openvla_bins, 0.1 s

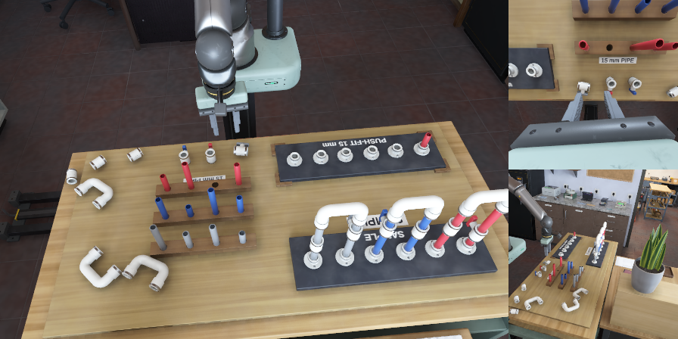R -68 -102 912, 4 60 80, -98 16 -7, 40. Base. Camera 803, -4 -60 -80

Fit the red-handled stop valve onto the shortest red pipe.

118 134 136 128 132 132 93 128 128 128
